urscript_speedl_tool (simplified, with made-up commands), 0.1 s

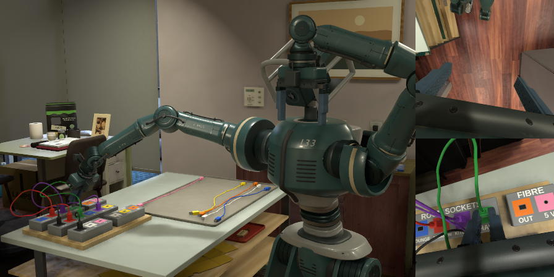R -514 540 1840, -48 82 32, 54 -1 84, 14. L 221 161 1198, 0 100 0, 67 0 -75, 110. Base. Camera 633, 0 17 99, 100 1 0

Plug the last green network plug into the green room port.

right: speedl(in_tool([-0.017, -0.005, 0.029, 0.00, 0.00, 0.00]), a=5)
right: rq_move(255)
left: speedl(in_tool([0.000, 0.000, 0.000, 0.00, 0.00, 0.00]), a=5)
left: rq_move(0)
set_base([0.000, 0.000, 0.00])
